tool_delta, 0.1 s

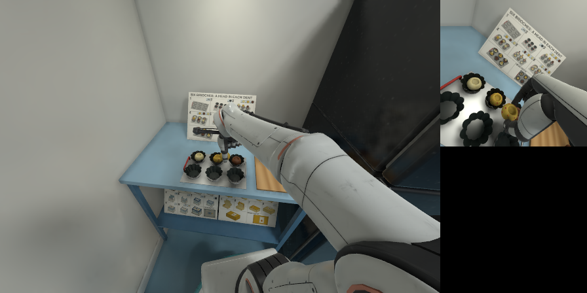R 27 473 523, 1 100 -1, 11 1 99, 23, tips 21 36 176, 21 98 178, 9 63 91, -14 59 82, -31 58 74. Base. Head -10 39. Camera 1441, 0 63 78, 100 0 0

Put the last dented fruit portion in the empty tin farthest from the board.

R550484502500501489485t500504499i501496499m500500500r500500500l501499501
